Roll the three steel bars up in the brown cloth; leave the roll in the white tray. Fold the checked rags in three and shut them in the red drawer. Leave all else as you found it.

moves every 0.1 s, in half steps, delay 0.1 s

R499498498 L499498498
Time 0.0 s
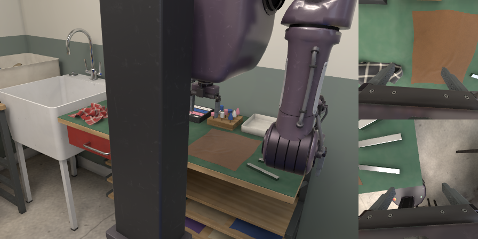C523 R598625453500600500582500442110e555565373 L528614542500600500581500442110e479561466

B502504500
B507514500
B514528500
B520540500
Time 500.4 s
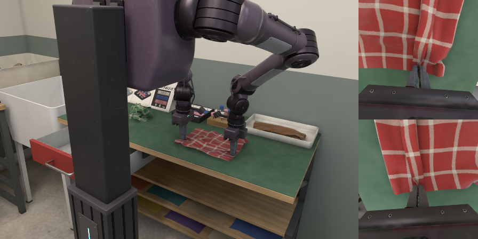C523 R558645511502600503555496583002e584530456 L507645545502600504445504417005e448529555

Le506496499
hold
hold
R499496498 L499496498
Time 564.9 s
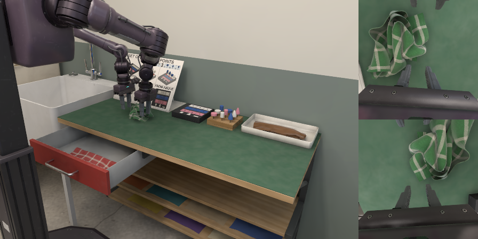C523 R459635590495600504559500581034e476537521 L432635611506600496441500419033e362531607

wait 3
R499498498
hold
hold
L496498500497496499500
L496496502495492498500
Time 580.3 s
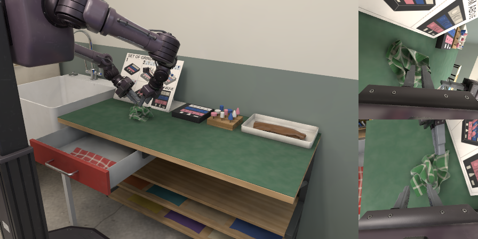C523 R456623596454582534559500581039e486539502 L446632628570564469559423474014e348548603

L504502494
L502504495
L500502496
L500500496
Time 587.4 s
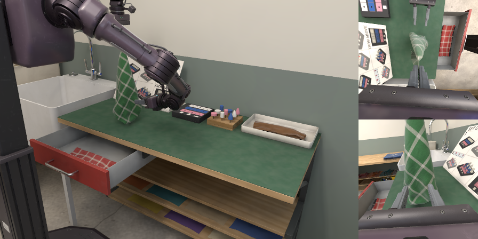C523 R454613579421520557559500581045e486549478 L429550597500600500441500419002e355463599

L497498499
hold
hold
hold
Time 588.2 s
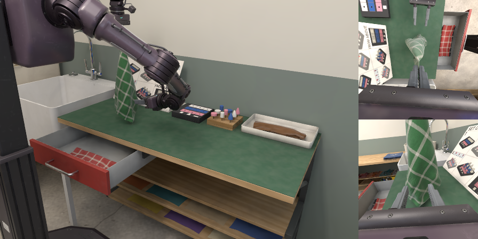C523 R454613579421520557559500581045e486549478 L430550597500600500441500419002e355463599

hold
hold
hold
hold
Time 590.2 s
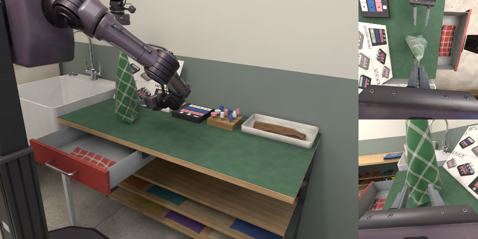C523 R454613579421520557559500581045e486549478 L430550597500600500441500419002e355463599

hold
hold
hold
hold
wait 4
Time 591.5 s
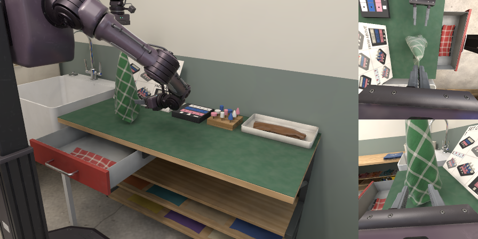C523 R454613579421520557559500581045e486549478 L429549597500600500440500420002e355462598

L497480499500524500500
L496474500502528499500
L495472498500532500500
L494472496500534500500
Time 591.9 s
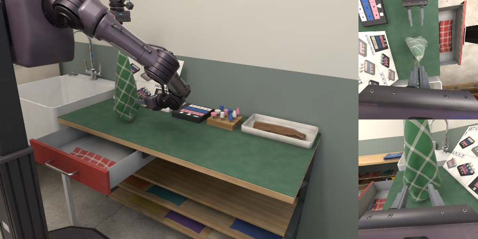C523 R454613579421520557559500581045e486549478 L429544597500600500425500433002e354459596

L495474498499532498500
L496480497499532498500
L497486499500534500500
L497490499500534500500e505488484
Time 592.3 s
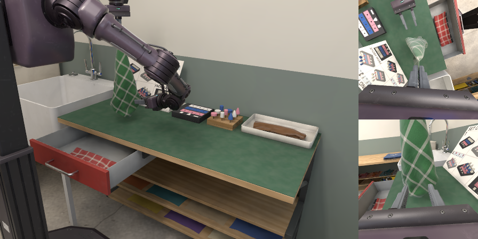C523 R454613579421520557559500581045e486549478 L429540597500600500411500455002e353456593

L497494499500534500500
L495498498500532500500
L495500498500532500500
L495498498500534500500
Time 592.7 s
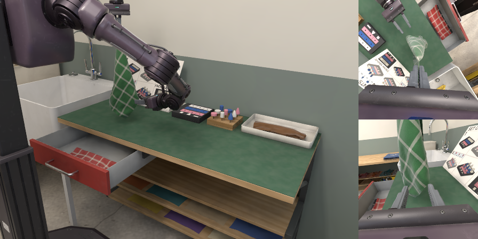C523 R454612579421520557559500581045e486550478 L429539597500600500403500476002e353454591

L495498498500534500500
L495498498499534498500
L496498497499534498500
L496498500502532499500
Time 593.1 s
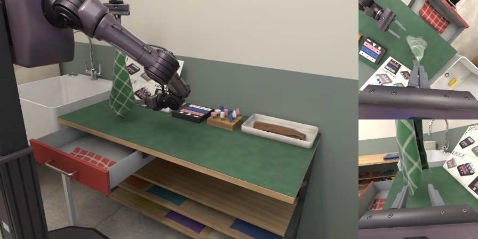C523 R454613579421520557559500581045e486550478 L429539596500600500400500502002e353453590

L496498500502532499500
L497498499500530500500e505492488
L497498499500526500500
L496498497500518500500
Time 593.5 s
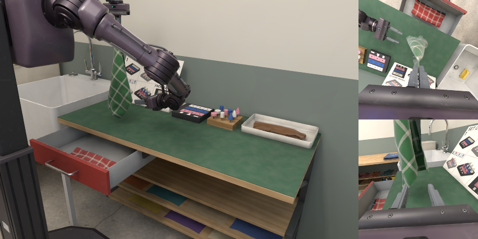C523 R454613579421520557559500581045e486549478 L429539596500600500403500526002e353451588

L495498498500512500500
hold
hold
hold
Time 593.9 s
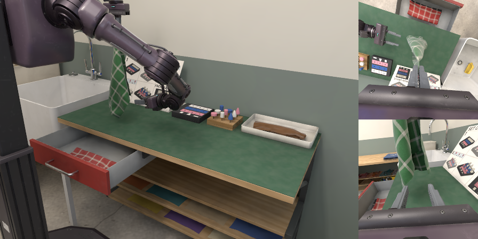C523 R454613579421520557559500581045e486549478 L429538596500600500407500536002e353450587

hold
hold
hold
hold
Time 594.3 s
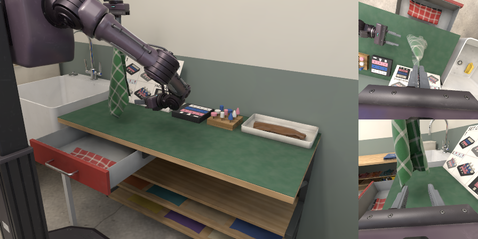C523 R454613579421520557559500581045e486549478 L429538596500600500406500535002e353450587

hold
hold
hold
hold
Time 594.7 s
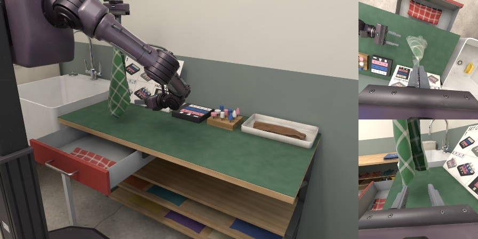C523 R454613579421520557559500581045e486549478 L429538596500600500406500535002e353450587

hold
hold
hold
hold
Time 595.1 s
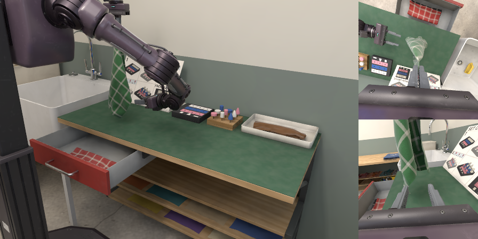C523 R454613579421520557559500581045e486549478 L429538596500600500406500535002e353450587

hold
hold
hold
hold
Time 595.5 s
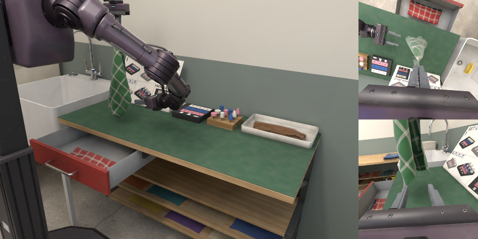C523 R454613579421520557559500581045e486549478 L429538596500600500406500535002e353450587

hold
hold
hold
hold
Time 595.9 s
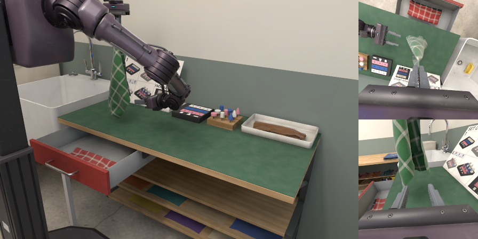C523 R454613579421520557559500581045e486549478 L429538596500600500406500535002e353450587

hold
hold
R493496504500500500461
R487492511
R480490519503500501500
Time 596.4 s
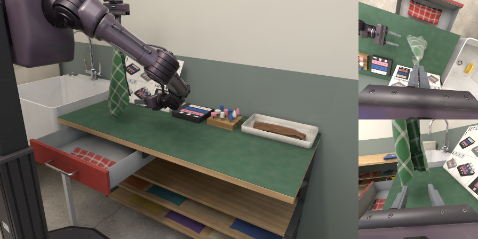C523 R453612580421520557559500581045e486550478 L429538596500600500406500535002e353450587

R476486523504500503500
R469484528503500505500
R465484533503500505500
R466486530504500504500
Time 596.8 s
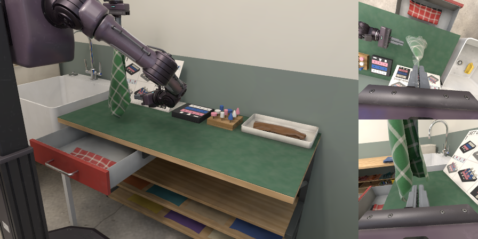C523 R448609586420517558559500581003e484551481 L429538596500600500406500535002e353450587

R469488527
R469492522501500502500
R469494520
R470496517
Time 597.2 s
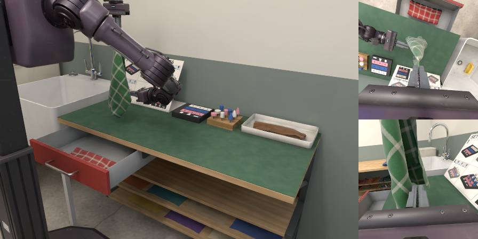C523 R442608592420514558558500581003e482554484 L429538596500600500406500535002e353450587

R472498516
R472498516
R475498517
R477498516
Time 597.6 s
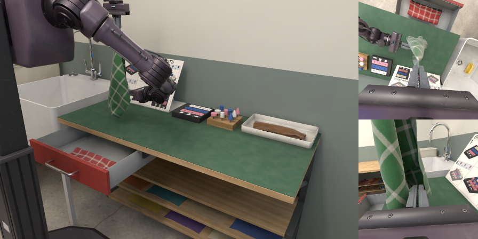C523 R436607596420514558558500581003e480556487 L429538596500600500406500535002e353450587

R480498514
R487498509
R491498504
R495498503
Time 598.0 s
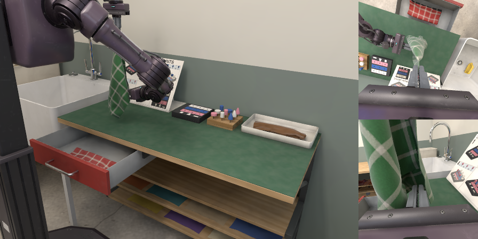C523 R433607598420514558558500581003e478557489 L429538596500600500406500535002e353450587

hold
hold
hold
hold
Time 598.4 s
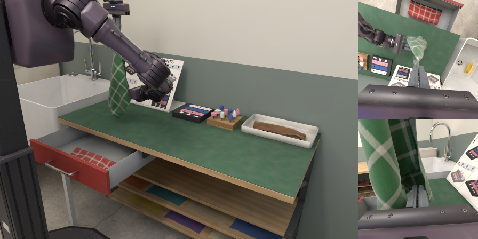C523 R432607599420514558558500581003e478557490 L429538596500600500406500535002e353450587

hold
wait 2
R498498501500500500506 L497500499500504500500
R499498503500500500514 L497500499500508500500
R499498507 L497498499500512500500
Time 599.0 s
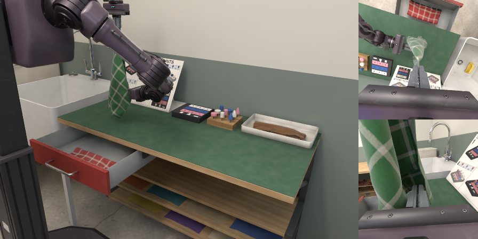C523 R432607599420514558558500581003e478557490 L429539596500600500407500537002e353450587

R501498511502500499526 L496498497500516500500
R503496514 L496498497500520500500
R504496513500500500520 L497500499500522500500
R504496513 L497500499499524498500
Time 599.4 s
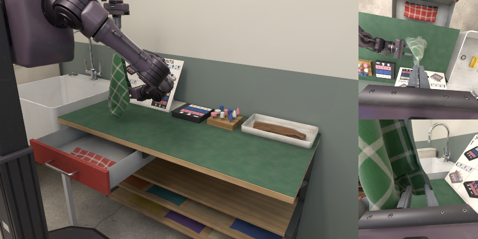C523 R433607602420514558558500581036e478557493 L429538596500600500413500549002e353450586

R504498512500500500504 L497498499499526498500
R502498508 L497498499500528500500
R500498504500500500503 L496498497500528500500
R501496502 L496498497500530500500
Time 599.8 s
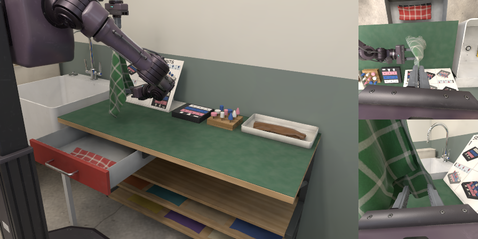C523 R435607604420513558558500581045e477556496 L429539597500600500425500566002e353449585

R501496502 L496498497500530500500
R501498502 L497498499500530500500
R501498502499502498504 L497498499500530500500e506504504
R501498502 L497498499500532500500
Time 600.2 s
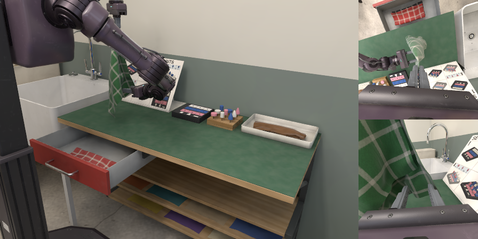C523 R435607605420514558559500581049e477556497 L429538596500600500442500581002e353448584

R501498502500500500500 L497500499500532500500
L497500499502530499500
R500496500500500500503 L496498497502530499500
R500496500 L496498497499532498500e504504503
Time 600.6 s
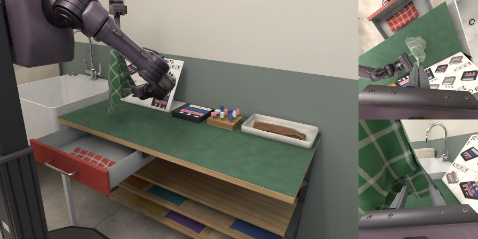C523 R436607606420514558559500581052e477555497 L429539597500600500463499593002e353447583

L496498497500530500500e505510511
R501498497 L497500499500530500500
L498500501500530500500
R500496496 L497498499500530500500
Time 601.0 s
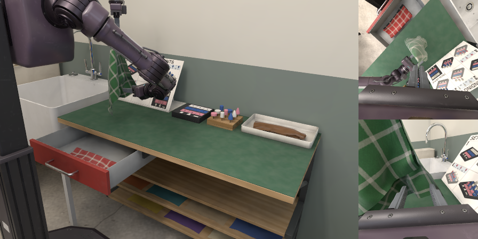C523 R437606606420514558559500581052e477555497 L429539596500600500486500599002e353448584

R500496496 L496498497500532500500e504502500
R500498496 L496498497500532500500
R501498497 L497498499500530500500e507508510
R501496497 L497498499500528500500
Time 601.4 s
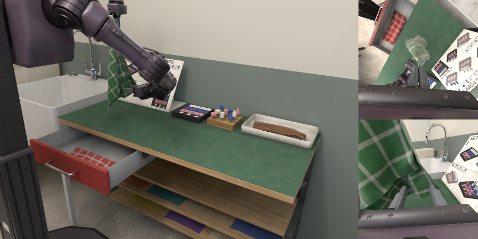C523 R437606605420514558559500581052e478555497 L429538596500600500510500600002e353447583

L497500499500524500500
R498498496 L497500499500518500500
R498498496 L496498497500512500500
L496498497
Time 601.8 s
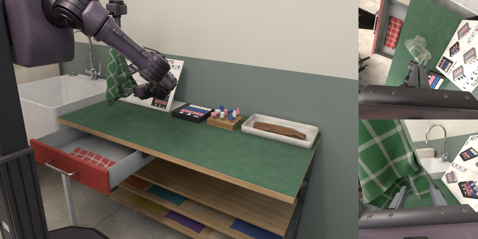C523 R438606605420514558559500581052e478555497 L429539596500600500526500597002e353448584

hold
hold
hold
hold
hold
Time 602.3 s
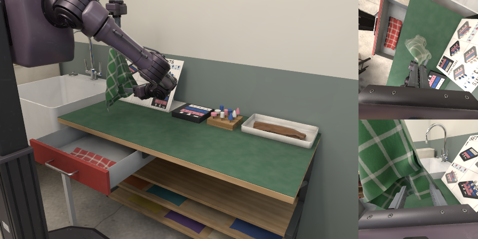C523 R438606605420514558559500581052e478555497 L429538596500600500527500596002e353447584

hold
hold
hold
hold
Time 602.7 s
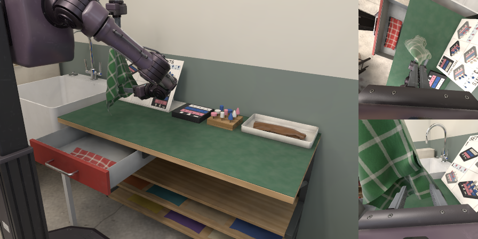C523 R438606605420514558559500581052e478555497 L429538596500600500527500596002e353447583

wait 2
R497498499500498500500 L497498499500504500500
R497498499500496500500 L497498499500508500500
R498496501499492498500 L497498499500514500500
R498498501498490496500 L496500497500520500500e503506505
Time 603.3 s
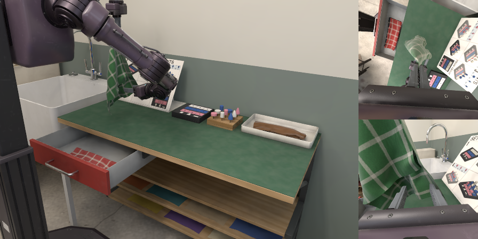C523 R438606605419514556557500582052e478553499 L429538596500600500531500595002e353447583

R497496504498488496500 L495500498499524498500
R496496502498486496500 L496500500500526500500e504506507
R499496503498486496500 L496498500500528500500
R499496503499486498500 L497498499500528500500
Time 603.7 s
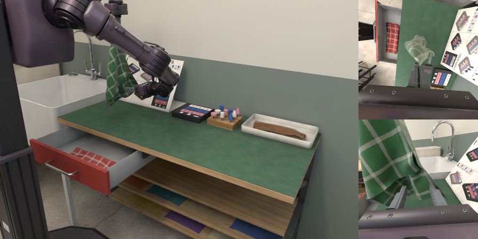C523 R438605606415516549550500587052e478550505 L429539596500600500546500589002e353448584

R498496501499484498500 L497498499500528500500
R498496501498484496500 L498498496500528500500e505508506
R498496501498486496500 L496498497500528500500
R498496501498486496500 L497500499500528500500
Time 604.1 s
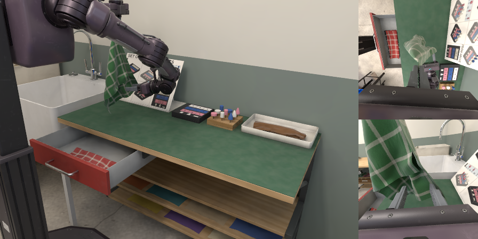C523 R438605607410518539540500592052e475544516 L429538596500600500564500577002e353448584

R498496501500486496500 L497498499500528500500
R498494501500486496500 L496498497500528500500
R497496499498486496500 L498498496500528500500e504504504
R498494501498486496500 L496500497500528500500
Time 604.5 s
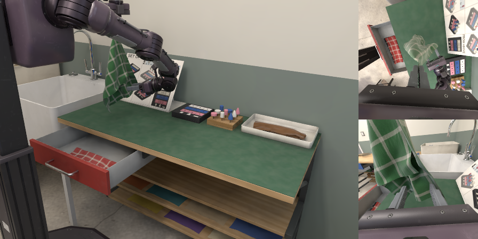C523 R439605608407521529529500596052e470540525 L429538597500600500579500561002e353447583

R498496501498486496500 L497500499500524500500e505506506
R497494499501488497500 L497498499500520500500
R496494496501492497500 L499498498500516500500
R496494493499496498500 L498498496502510499500
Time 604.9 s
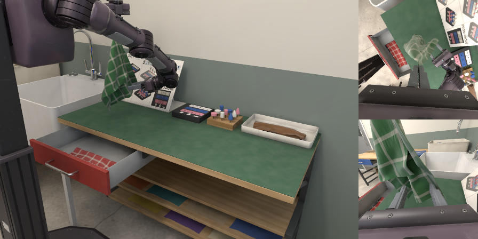C523 R439604609405524519519500598052e462539532 L429538597500600500589500545002e353448584

hold
L498498496500502500500
hold
hold
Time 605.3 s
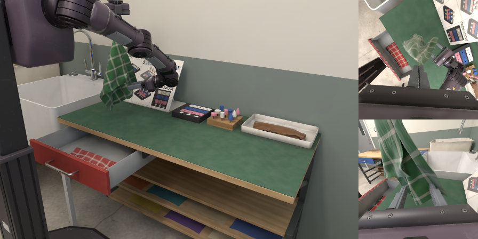C523 R439604609404524517517500598052e461539533 L429538596500600500591500541002e353447583

hold
hold
R496496491 L498500496
hold
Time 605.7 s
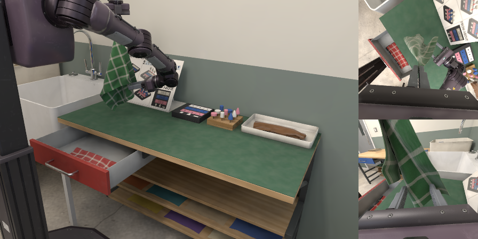C523 R439604609404524517517500598052e461539532 L429538597500600500591500541002e353447583

hold
hold
L499498498
hold
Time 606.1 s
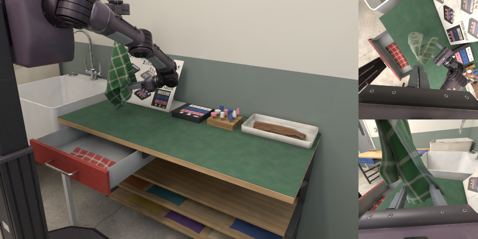C523 R439604608404524517517500598052e462539532 L429539596500600500591500541002e353447583

R496496493
hold
hold
hold
